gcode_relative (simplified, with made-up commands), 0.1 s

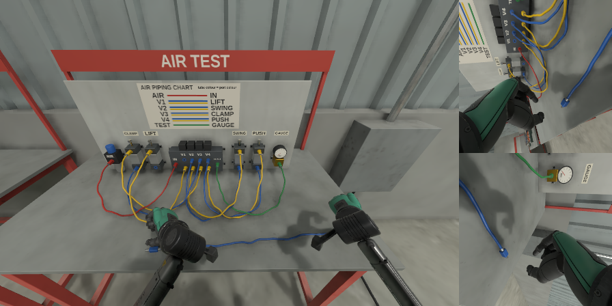R 422 -401 945, 7 -77 -63, 100 9 0, 13, tips 15 27 124, 15 67 126, 7 44 75, -10 40 66, -21 39 59. L 367 232 941, -5 76 -65, -100 -6 0, 13, tips 15 -27 124, 15 -67 125, 7 -43 74, -10 -40 66, -21 -39 59. Base. Head 0 30. Camera 115 2 1395, 84 0 -54, 0 -100 0

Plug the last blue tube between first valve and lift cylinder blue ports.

T1 G91 G1 X-1.0 Y0.4 Z-4.0 A0.0 B0.0 C0.0 S12.6
T2 G91 G1 X-1.5 Y0.4 Z-4.7 A0.0 B0.0 C0.0 S12.6
